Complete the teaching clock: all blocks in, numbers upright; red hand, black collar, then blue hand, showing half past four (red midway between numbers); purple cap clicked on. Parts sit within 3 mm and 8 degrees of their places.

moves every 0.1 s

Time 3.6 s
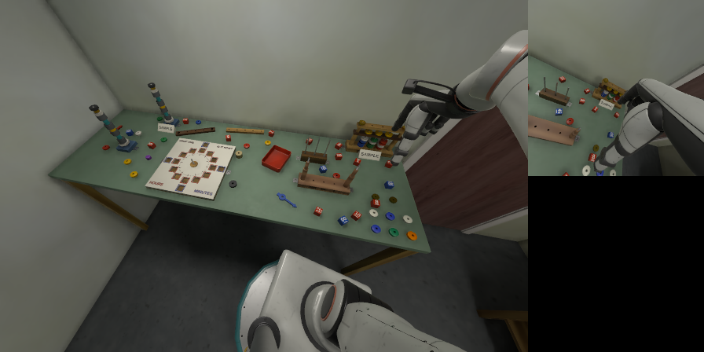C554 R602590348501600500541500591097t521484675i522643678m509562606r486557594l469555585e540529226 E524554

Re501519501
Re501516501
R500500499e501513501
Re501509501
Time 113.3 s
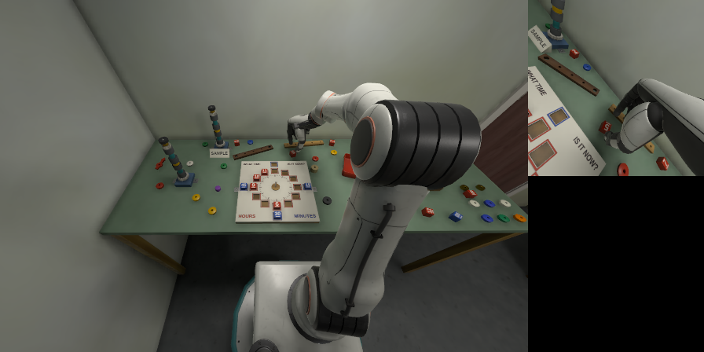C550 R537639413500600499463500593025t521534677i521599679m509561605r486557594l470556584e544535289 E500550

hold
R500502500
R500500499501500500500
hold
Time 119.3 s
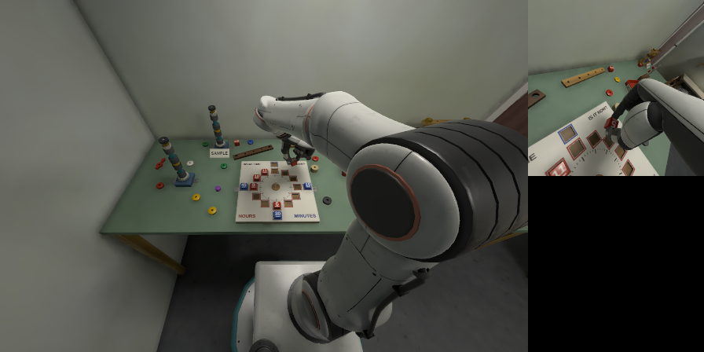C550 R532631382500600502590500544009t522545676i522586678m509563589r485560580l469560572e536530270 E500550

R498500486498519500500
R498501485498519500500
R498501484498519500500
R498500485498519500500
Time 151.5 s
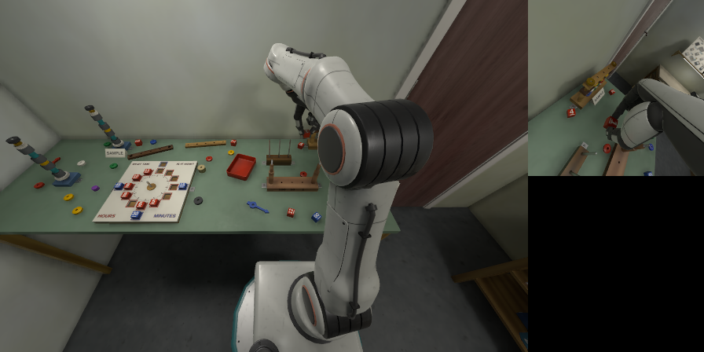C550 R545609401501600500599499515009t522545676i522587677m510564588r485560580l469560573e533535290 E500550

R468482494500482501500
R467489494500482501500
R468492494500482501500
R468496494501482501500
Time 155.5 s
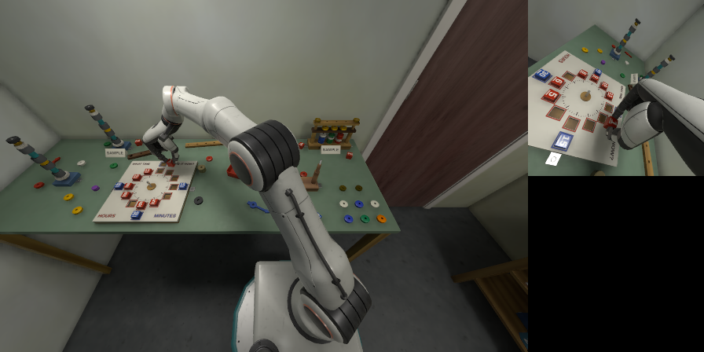C550 R399632380501600501401501514009t522545676i522587677m510564588r485560580l469560573e501552303 E500550

R478510497499488501500t501514496i502489497r500501499
R484514498499490501500
R489517498500493501500
R495516499
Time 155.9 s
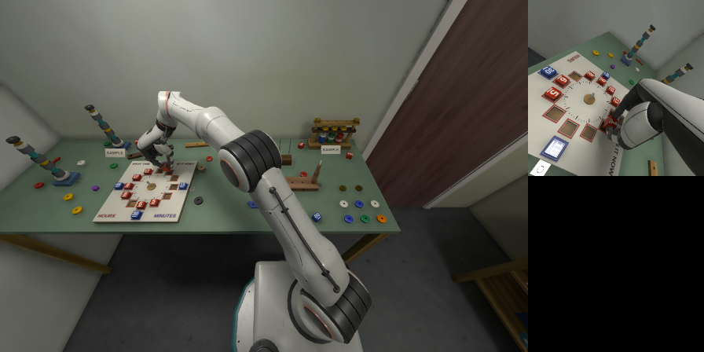C550 R392639380501600500400501500009t521546676i522588678m510564588r486561579l469560572e494561308 E500550

R498512499500499501500
R501506499
R501501499
hold
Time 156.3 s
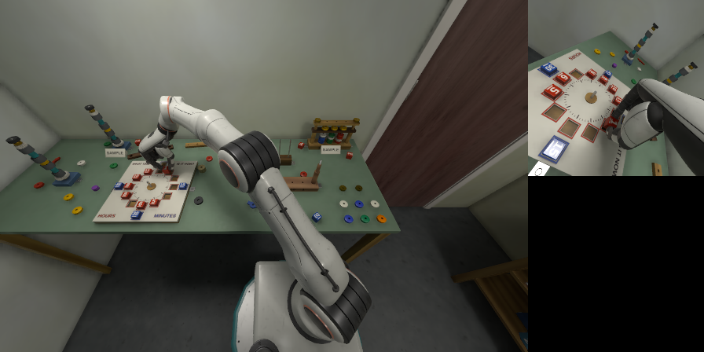C550 R392642380500600500400500500009t521546676i522588678m510564588r486561579l469560572e494562309 E500550

R501498499500500501500
hold
R501499500
hold
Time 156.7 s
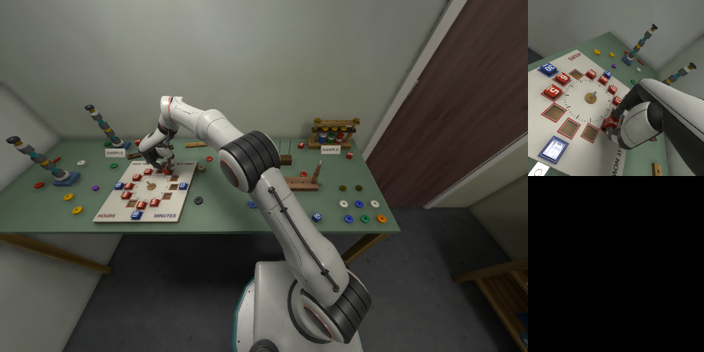C550 R392642380500600500400500500009t521546676i522588678m510564588r486561579l469560572e494562309 E500550

hold
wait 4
R502498499
hold
hold
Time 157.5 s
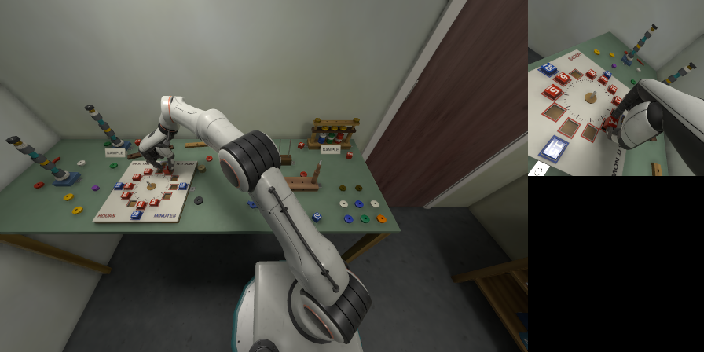C550 R392641380500600500400500500009t521546676i522588678m510564588r486561579l469560572e494562309 E500550

hold
R501501500500502500500
R502504500
R502504499500502500500
R502503499500501500500
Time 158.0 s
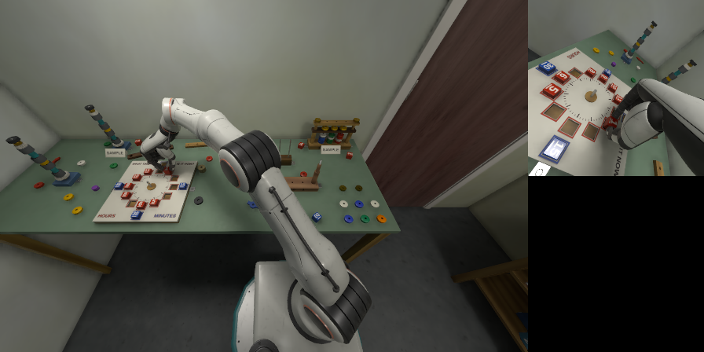C550 R392643380500600500400500502009t521546676i522588678m510564588r486561579l469560572e494561309 E500550

R501502499
R501504500
R501504499
R501504499
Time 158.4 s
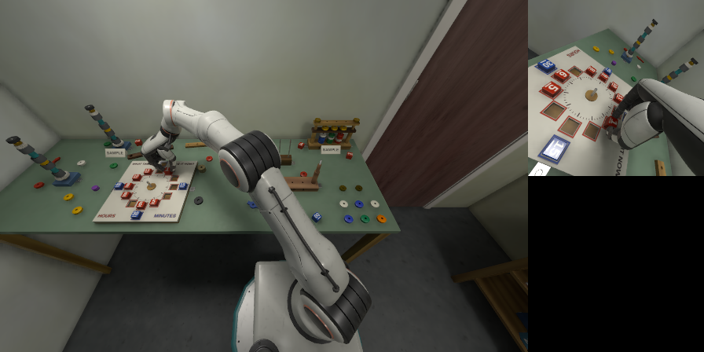C550 R392645380500600500400500502009t521546676i522588678m510564588r486561579l469560572e494562309 E500550

R501503499
hold
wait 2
Rt501506498i501494498
R501498499t500501500i500499500
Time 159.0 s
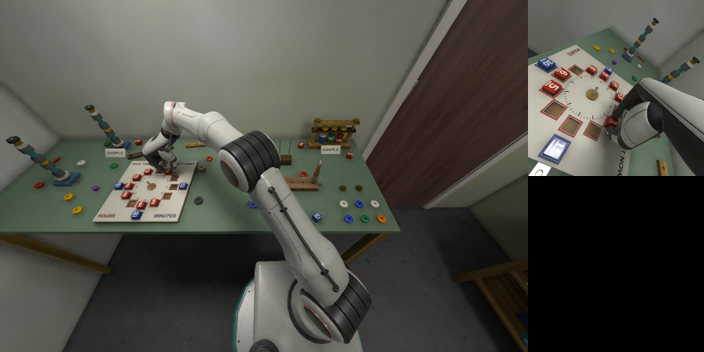C550 R392646380500600500400500502009t521546676i522588678m510564588r486561579l469560572e494562309 E500550

Rt500499500i500501500
Rt500498500i500501500
R501498499t500498500i500502500
Rt500497500i500502500
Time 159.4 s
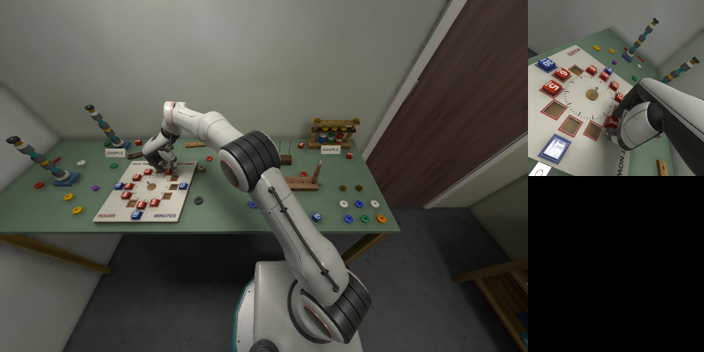C550 R392646380500600500400500502012t521544676i522590678m510564588r486561579l469560572e494562309 E500550

Rt500492500i499508500m500498506r500500504l501497503
Ri499507500m500497510r500498505l500498504
Rt500494500m499498512r500497510l501497508
R501497499t500500501i500501500m499500512r500497511l501498510
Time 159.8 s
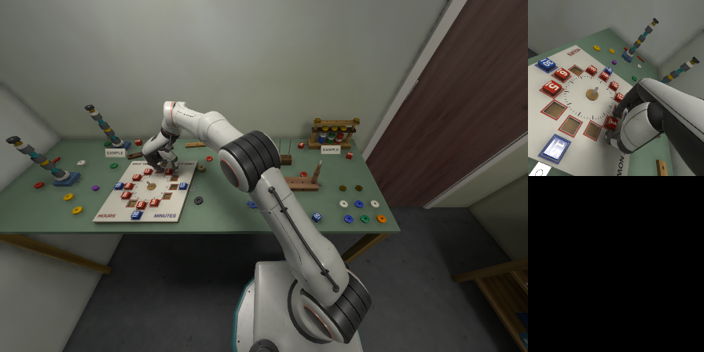C550 R392646380500600500400500502022t521536676i521598678m509561598r486559585l469557577e494562309 E500550

R502487499t501505500i501495499m499501507r500499508l501499507
R506477500t500502500i500498500m500501504r500500505l501500504
R520471502501501500500t500503500i500497500r500500501
R536473504501502500500t500507499i500494499m500500497r500500498l501500498
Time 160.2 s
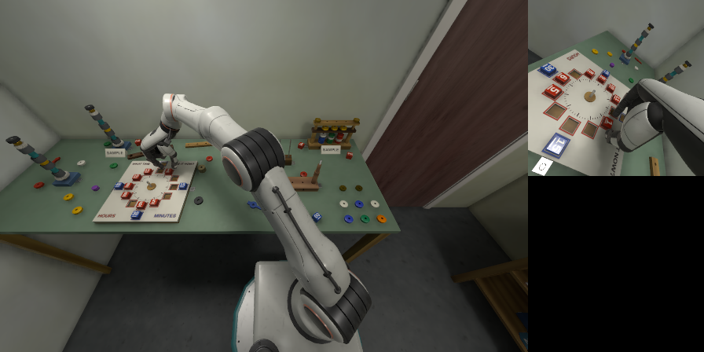C550 R396638381500600501400500503019t521539676i522596678m509562605r486557594l470556584e497558307 E500550

R547477505501502500500t500499500i499500500m500500501r500499500l500499500
R552483505502502499500t500504499i500495499m500500499r500500499l500500499
R554485505502502499500t500495501i499502501m500500503r500500502l500500501
R553485506501502499500
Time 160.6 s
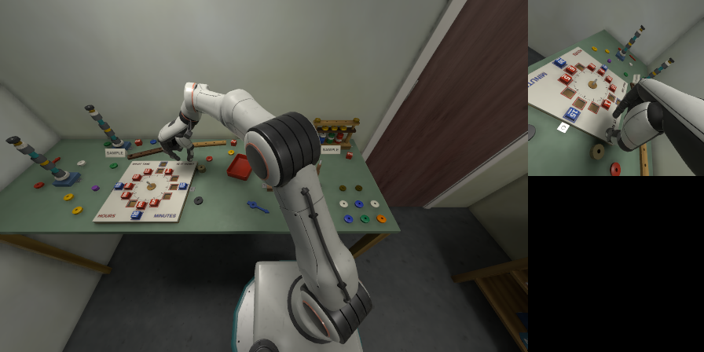C550 R414631383499600503400499506014t521542676i522593677m509561604r486557593l470555584e510546301 E500550

R555485506501502499500r500500501
R554486506501502499500
R553486506501502499500
R554486506501502498500
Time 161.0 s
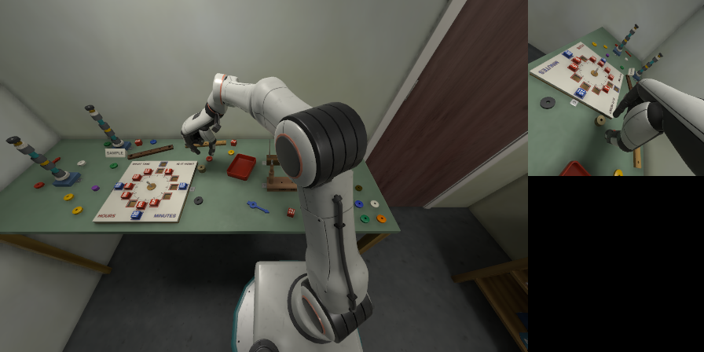C550 R440624387499600506400498510019t521538677i521595678m509561606r486557594l470556584e521539295 E500550

R555486506501503498500
R554486506501503498500
R554486506501502499500
R554485506501502499500
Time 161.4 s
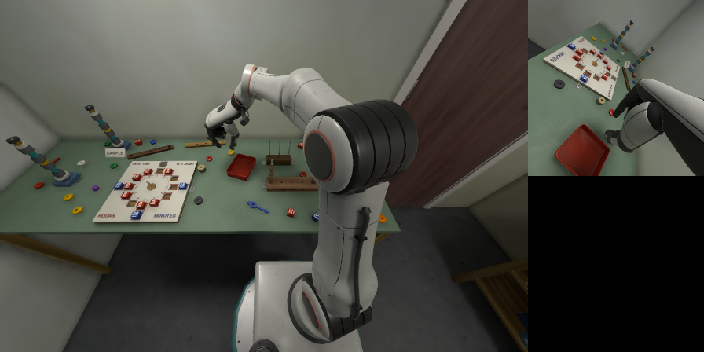C550 R463618390500600509401499513019t521538677i521595678m509561606r486557594l470556584e530535288 E500550

R555485506501502498500
R553486506502502498500
R554487506502502498500
R554486506501502499500
